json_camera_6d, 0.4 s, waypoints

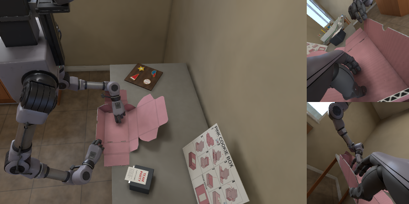R -333 270 1314, 11 -4 99, 23 -97 -7, 41, tips 16 19 125, 23 75 126, 5 75 126, -11 40 66, -27 38 60. L -242 110 1502, 1 64 77, -25 -74 62, 41, tips 15 -19 124, 23 -75 125, 5 -75 126, -11 -40 66, -27 -38 59. Base. Camera 1252, 8 -64 -76
{"right": {"position": [-0.333, 0.270, 1.314], "rotation": [-0.967, -0.235, 0.098, 0.229, -0.971, -0.070], "gripper": 0.041, "thumb": [0.016, 0.019, 0.125], "index": [0.023, 0.075, 0.126], "middle": [0.005, 0.075, 0.126], "ring": [-0.011, 0.040, 0.066], "little": [-0.027, 0.038, 0.060]}, "left": {"position": [-0.242, 0.110, 1.502], "rotation": [-0.968, 0.202, -0.150, -0.251, -0.743, 0.621], "gripper": 0.041, "thumb": [0.015, -0.019, 0.124], "index": [0.023, -0.075, 0.125], "middle": [0.005, -0.075, 0.126], "ring": [-0.011, -0.040, 0.066], "little": [-0.027, -0.038, 0.059]}, "base": [0.000, 0.000, 0.000]}

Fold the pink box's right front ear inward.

{"right": {"position": [-0.335, 0.260, 1.322], "rotation": [-0.967, -0.236, 0.096, 0.230, -0.971, -0.067], "gripper": 0.041, "thumb": [0.015, 0.019, 0.125], "index": [0.023, 0.076, 0.125], "middle": [0.005, 0.076, 0.125], "ring": [-0.011, 0.040, 0.067], "little": [-0.027, 0.038, 0.060]}, "left": {"position": [-0.248, 0.119, 1.512], "rotation": [-0.969, 0.196, -0.153, -0.248, -0.731, 0.636], "gripper": 0.046, "thumb": [0.016, -0.014, 0.125], "index": [0.023, -0.077, 0.125], "middle": [0.005, -0.075, 0.126], "ring": [-0.011, -0.040, 0.065], "little": [-0.027, -0.038, 0.059]}, "base": [0.000, 0.000, 0.000]}
